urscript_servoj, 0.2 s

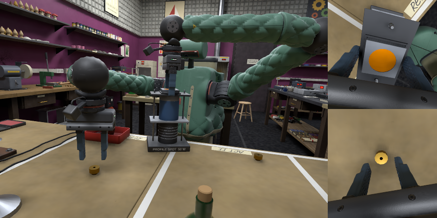R joints 99 12 -93 66 -82 92 -159, 933 67 54, 0 0 -100, 55 -83 0, 44. L joints 131 43 -109 113 120 -88 10, 651 146 210, 0 0 -100, -82 -57 0, 79. Torso joints 459. Base. Camera 1277 449 280, -87 -45 -19, -47 88 4
servoj([1.7302, 0.2093, -1.6193, 1.1551, -1.4251, 1.6134, -2.7791]) # right
rq_move(153) # right
servoj([2.2797, 0.7448, -1.9055, 1.9777, 2.0939, -1.5286, 0.1740]) # left
rq_move(71) # left
set_torso([0.459])
set_base([0.000, 0.000, 0.0000])

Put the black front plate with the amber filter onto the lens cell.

servoj([1.7247, 0.2081, -1.6214, 1.1562, -1.4286, 1.6081, -2.7773]) # right
servoj([2.2786, 0.7437, -1.9048, 1.9746, 2.0949, -1.5292, 0.1724]) # left
rq_move(32) # left
set_base([0.000, 0.000, -0.0001])
